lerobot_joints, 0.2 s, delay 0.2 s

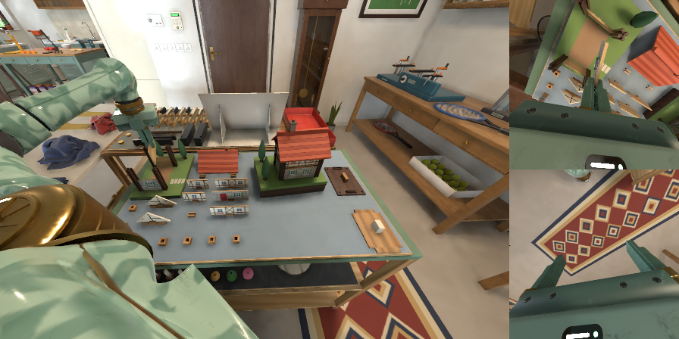R joints 50 133 -50 131 -90 84 -128, 229 -489 244, 1 -1 -100, 95 33 0, 110. L joints 103 104 -86 90 132 -123 -88, 293 647 210, 1 -1 -100, 89 -45 1, 3. Torso joints 315. Base. Head 39 42. Camera 139 53 538, 58 47 -67, 63 -77 0
{"right_j1.pos": 50.4, "right_j2.pos": 133.3, "right_j3.pos": -50.4, "right_j4.pos": 131.0, "right_j5.pos": -90.3, "right_j6.pos": 84.2, "right_j7.pos": -128.5, "right_grip.pos": 100, "left_j1.pos": 103.2, "left_j2.pos": 103.8, "left_j3.pos": -85.8, "left_j4.pos": 89.9, "left_j5.pos": 132.0, "left_j6.pos": -123.0, "left_j7.pos": -88.2, "left_grip.pos": 3, "t1.pos": 315.2, "forward.pos": 0.0, "left.pos": 0.0, "turn_left.pos": 0.0, "pan.pos": 39.3, "tilt.pos": 41.9}

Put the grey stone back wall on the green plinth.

{"right_j1.pos": 50.3, "right_j2.pos": 133.3, "right_j3.pos": -50.4, "right_j4.pos": 131.0, "right_j5.pos": -90.3, "right_j6.pos": 84.2, "right_j7.pos": -128.5, "right_grip.pos": 100, "left_j1.pos": 106.4, "left_j2.pos": 104.3, "left_j3.pos": -87.9, "left_j4.pos": 75.4, "left_j5.pos": 128.3, "left_j6.pos": -123.3, "left_j7.pos": -122.2, "left_grip.pos": 0, "t1.pos": 315.1, "forward.pos": 0.0, "left.pos": -0.1, "turn_left.pos": 0.0, "pan.pos": 39.3, "tilt.pos": 41.9}
